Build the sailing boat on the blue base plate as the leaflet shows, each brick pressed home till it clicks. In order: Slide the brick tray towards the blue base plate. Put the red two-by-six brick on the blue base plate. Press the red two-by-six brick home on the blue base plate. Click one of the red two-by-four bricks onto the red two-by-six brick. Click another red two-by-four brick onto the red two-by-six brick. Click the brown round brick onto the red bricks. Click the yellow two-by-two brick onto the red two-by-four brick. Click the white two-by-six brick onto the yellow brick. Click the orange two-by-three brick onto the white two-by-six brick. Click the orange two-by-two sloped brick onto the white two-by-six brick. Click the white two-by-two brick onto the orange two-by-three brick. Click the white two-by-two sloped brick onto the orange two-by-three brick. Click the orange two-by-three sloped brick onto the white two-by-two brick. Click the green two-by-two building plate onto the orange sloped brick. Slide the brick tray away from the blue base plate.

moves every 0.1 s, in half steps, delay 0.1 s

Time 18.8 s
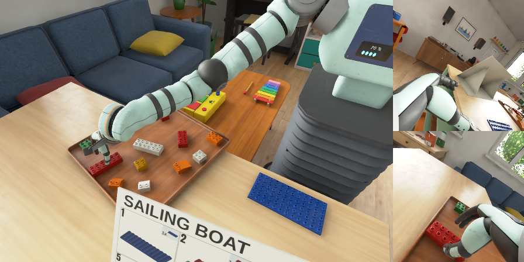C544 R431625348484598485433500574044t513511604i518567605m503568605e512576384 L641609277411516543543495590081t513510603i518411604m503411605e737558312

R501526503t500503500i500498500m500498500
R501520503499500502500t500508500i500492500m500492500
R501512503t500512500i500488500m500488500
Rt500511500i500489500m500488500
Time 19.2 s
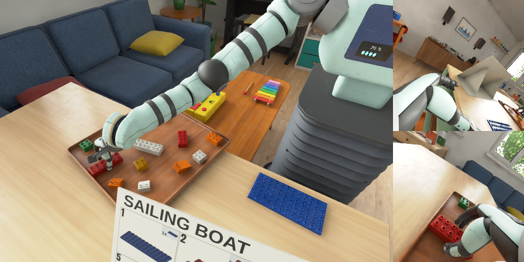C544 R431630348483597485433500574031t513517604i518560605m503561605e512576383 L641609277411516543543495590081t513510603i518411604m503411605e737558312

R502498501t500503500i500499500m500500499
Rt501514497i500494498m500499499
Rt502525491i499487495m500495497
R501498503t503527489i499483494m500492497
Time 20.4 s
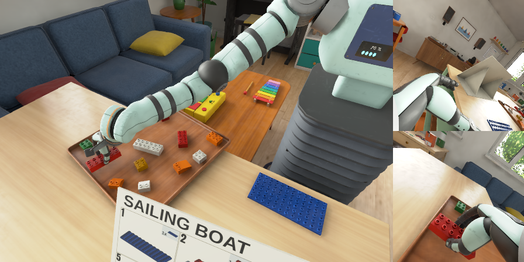C544 R431621348483597485433500574026t513521604i517559605m504559605e512577385 L641609277411516543543495590081t513510603i518411604m503411605e737558312

hold
hold
R500494500 L501496503
R500482500e507484485 L501484503e497484492
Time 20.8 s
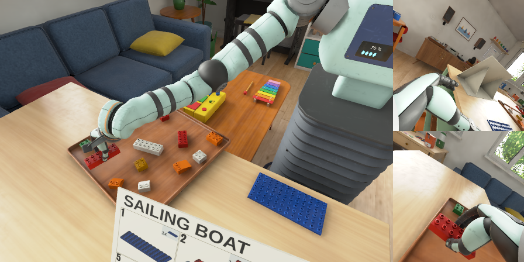C544 R431620348483597485433500574026t513521604i517559605m504559605e512577385 L641609277411516543543495590081t513510603i518411604m503411605e737558312

R501466503e516468474 L502466501e495462487
R503454503e519450471 L502456501e494450489
R504456502e517442472 L501456503e493452490
R504466502e513442477 L501464503e493460490
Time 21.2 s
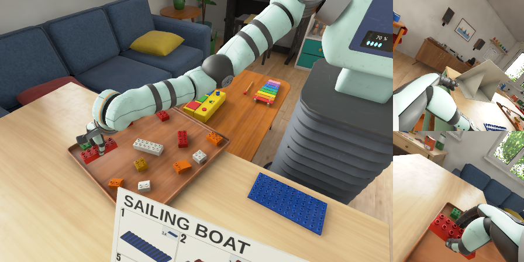C544 R430611348483597484433500574026t513521604i517559605m504559605e516568380 L641600277411515543543496590081t513510603i518411604m503411605e736548310

R504484502e509462480 L499480502e493474490
Re507486485 L499494502e495490491
L500500500
R499498502
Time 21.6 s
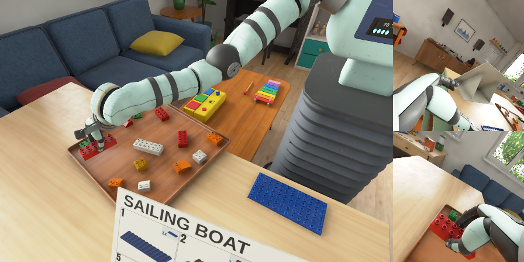C544 R431610348483597485432500574026t513521604i517559605m504559605e518563378 L641598277411516543543495590081t513510603i518411604m503411605e735544309

hold
hold
R530496496500488500500
R562500489500476500500
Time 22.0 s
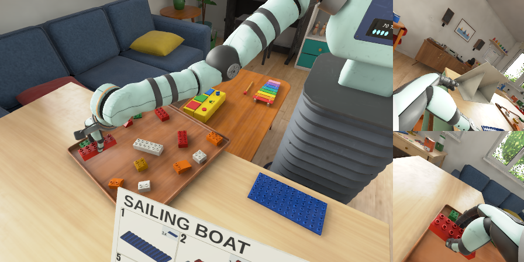C544 R433610347484597484430500571026t513521604i517559605m504559605e520567378 L641598277411516543543495590081t513510603i518411604m503411605e735544309

R584502485500468500500
R594502481500462500500
R599502479500458500500e572570535
R601502480500458500500e555558553
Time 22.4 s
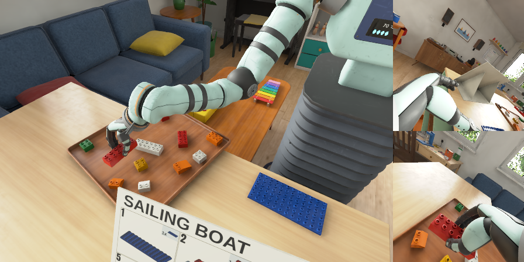C544 R453611343488597480413499549026t513521604i517559605m504559605e537585385 L641598277411516543543495590081t513510603i518411604m503411605e735544309

R601504480501458498500e541544565
R599506479501458498500e537534559
R599504479499458497500e530528560
R602504478499456497500e530524555
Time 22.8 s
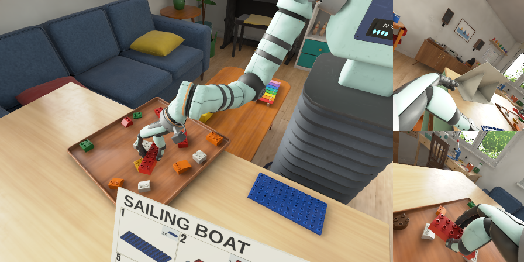C544 R476612338494597478402498520026t513521604i517558605m504559605e545594399 L641598277411516543543495590081t513510603i518411604m503411605e735544309

R602504478499456497500e531520547
R602504478499458497500e526514545
R602504478499458497500e523510541
R599504479499456497500e524508535
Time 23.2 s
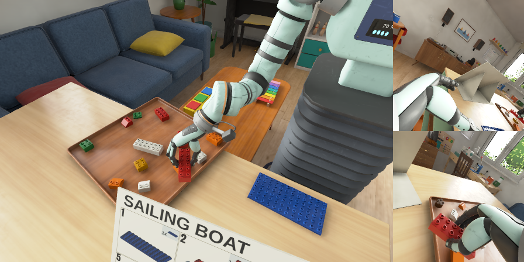C544 R501613333502597477401498484026t513521604i517559605m504559605e552597409 L641598277411516543543495590081t513510603i518411604m503411605e735544309

R599504479499456497500e522508530
R602504478501456498500e517506525
R600502477501458498500e514504522
R600502477499458497500e511502518
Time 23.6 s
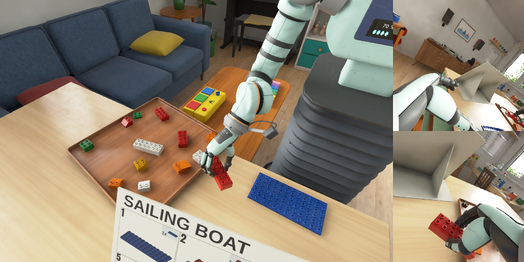C544 R521614328508598479410498457026t513521604i517559605m504559605e556599415 L641598277411516543543495590081t513510603i518411604m503411605e735544309

R601504480499456497500e509502515
R601506480499456497500e504500511
R599508479499458497500e500500504
R595512479501458498500
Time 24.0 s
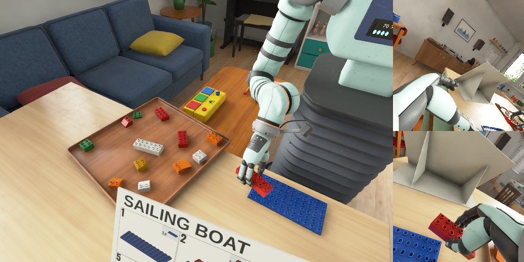C544 R543616324515597483428499431026t513521604i517559605m504559605e558599417 L641598277411516543543495590081t513510603i518411604m503411605e735544309

R585520481501462498500
R575526485499468497500
R557530491499480497500
R540532494
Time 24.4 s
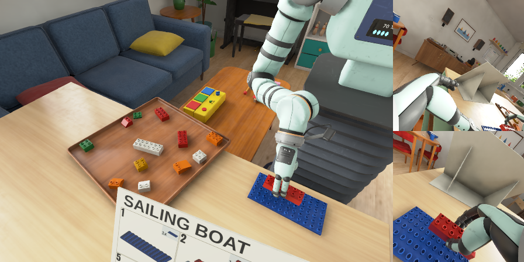C544 R560623320518597487446499416026t513521604i517559605m504559605e558599417 L641598277411516543543495590081t513510603i518411604m503411605e735544309

R523530497
R511524500
R503512503
hold
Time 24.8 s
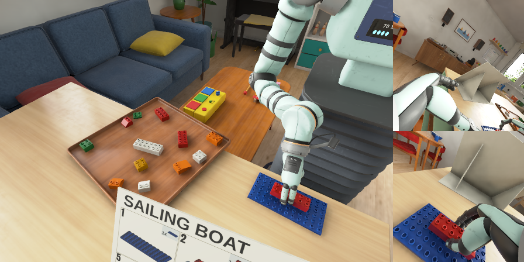C544 R563627319519597487446499416026t513521604i517559605m504559605e559600418 L641598277411516543543495590081t513510603i518411604m503411605e735544309

hold
R499498502
hold
R500502504498498499500
R499506506
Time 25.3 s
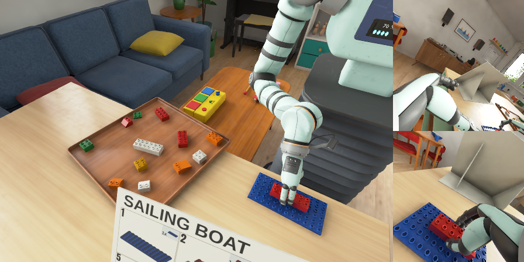C544 R563628319519597487446499416026t513521604i517559605m504559605e559599418 L641598277411516543543495590081t513510603i518411604m503411605e735544309

R498506504
R499502502
R499500502
R499500502
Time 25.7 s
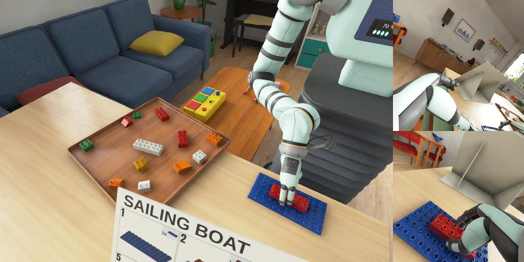C544 R563629320519597487447499415026t513521604i517558605m504559605e559599419 L641598277411516543543495590081t513510603i518411604m503411605e735544309

hold
R502498501
R501498503
R500498504
hold
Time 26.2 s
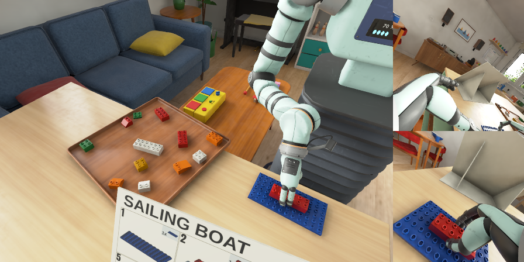C544 R563629320519597487447499415026t513521604i517558605m504559605e559599419 L641598277411516543543495590081t513510603i518411604m503411605e735544309

R498498504
R497498503
Rt502528490
R499500502
R500502500t501521493i500485496m500493498
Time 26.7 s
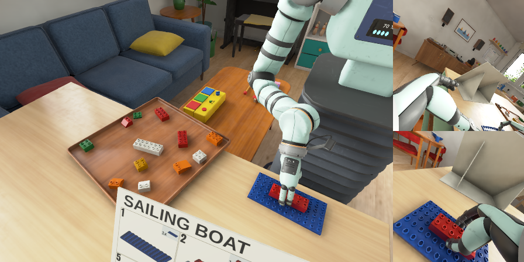C544 R563629320519597487447499415026t513520604i517558605m503559605e559599419 L641598277411516543543495590081t513510603i518411604m503411605e735544309

Rt500508498i500495499m500498499
R499502502t500499500i500501500m500501500
Rt500499500i500501500m500501500
Rt500499500i500502500m500502500
Rt500498500i500502500m500503500
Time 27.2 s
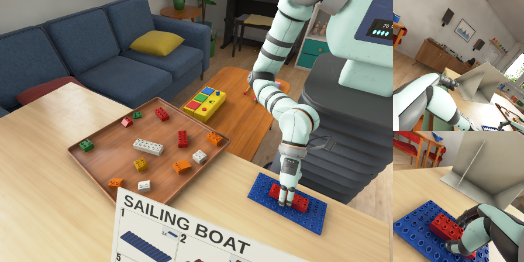C544 R563630320519597487447499415030t513518604i517560605m503561605e559599419 L641598277411515543543495590081t513510603i518411604m503411605e735544309

Rt500494500i500506500m500506500
Rt500492500i500506500
Rt500495500i500504500
Rt500498500
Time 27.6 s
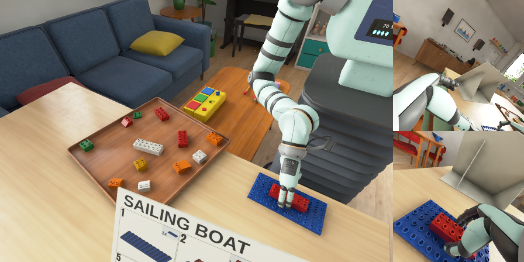C544 R563630320519597487447499415042t513511604i517566605m503566605e559599419 L641598277411516543543495590081t513510603i518411604m503411605e735544309

hold
R501496503t500501500
hold
R499496502
R499496502
R499494502
hold
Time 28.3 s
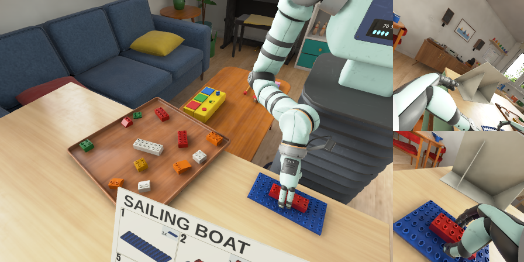C544 R563630320519597487447499415042t513512604i517566605m503566605e559599419 L641598277411516543543495590081t513510603i518411604m503411605e735544309

R499492502
R498488504
R498490504
R501494503
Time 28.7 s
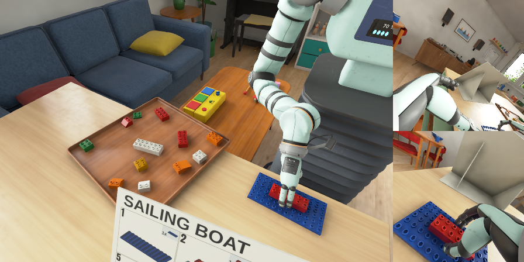C544 R563628320519597487447499415042t513512604i517566605m503566605e559599419 L641598277411516543543495590081t513510603i518411604m503411605e735544309

hold
hold
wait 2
R497498503
Re491498500
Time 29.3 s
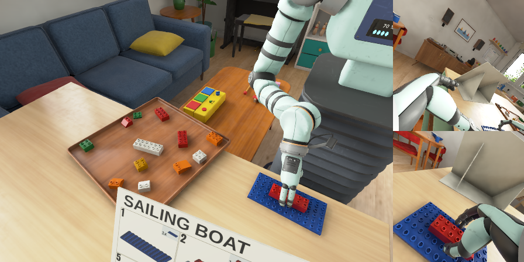C544 R563628320519597487447499415042t513512604i517566605m503566605e559599419 L641598277411516543543495590081t513510603i518411604m503411605e735544309

hold
hold
R499482502
R497468501
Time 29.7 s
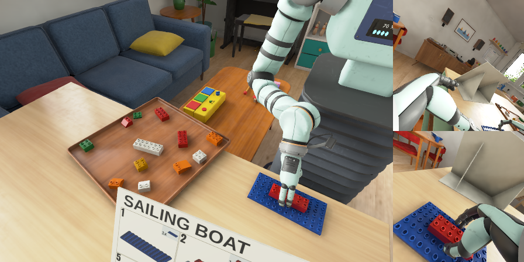C544 R562628320519597487447499415042t513512604i517566605m503566605e558599418 L641598277411516543543495590081t513510603i518411604m503411605e735544309

R490474489
R482486477
R481496474
R485502480502500501500
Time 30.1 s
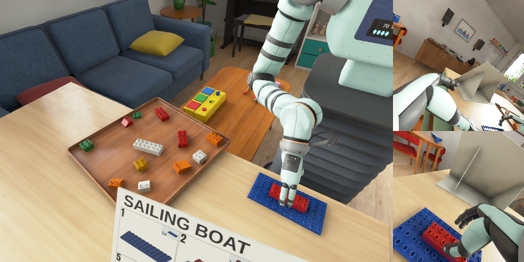C544 R560624316519597487447499415042t513512604i517566605m503567605e557599413 L641598277411515543543495590081t513510603i518411604m503411605e735544309

R491508491
R496514498
R499518502
R500520504
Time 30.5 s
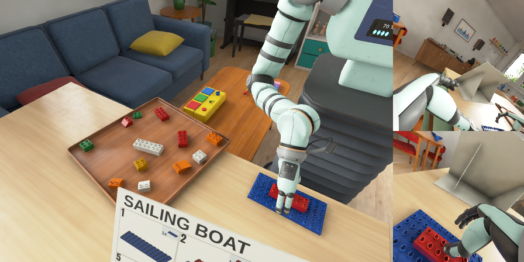C544 R558626314519597488447500415042t513512604i517566605m503567605e556599412 L641598277411516543543495590081t513510603i518411604m503411605e735544309

R501528503
R499534502
R498530499
hold
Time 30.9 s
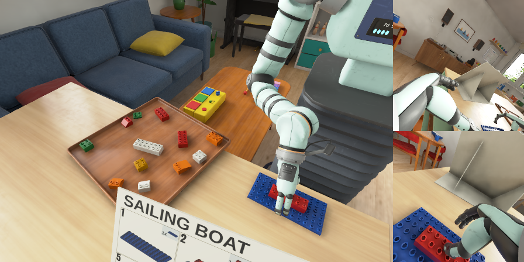C544 R558627314520597488447501415041t513513603i517566605m503567605e556599411 L641598278411515543543496590081t513510603i518411604m503411605e735544309

R500522500t499499502
R499514502
R499508502t499498502
R499504502
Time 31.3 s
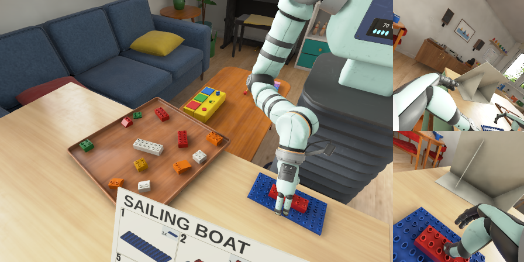C544 R558627314520597489447501415041t513513604i517566605m503567605e556599411 L641598277411515543543495590081t513510603i518411604m503411605e735544309

R499498502t499498501
R501492503
R501484503e497498503
R500480504e496498500
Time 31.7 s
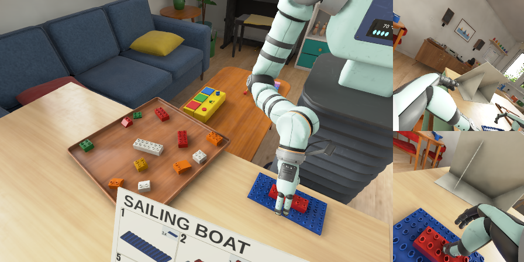C544 R558626314519597488447500415043t512511605i517566605m503567605e556599412 L641598277411516543543495590081t513510603i518411604m503411605e735544309

R498484504t500501499e498498499
hold
hold
hold
